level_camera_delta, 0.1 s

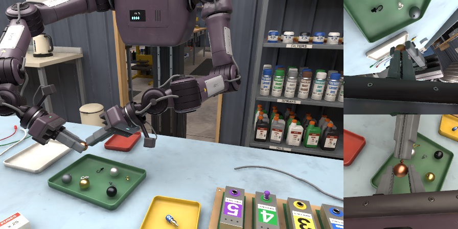R -247 330 591, 81 59 -3, 15 -25 -96, 24. L -215 315 593, -85 53 -3, -33 -56 -76, 2. Base. Camera 407, 0 37 93, 100 0 0

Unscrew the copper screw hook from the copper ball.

R498501500500500501476 L501499500499501500516 B500500500
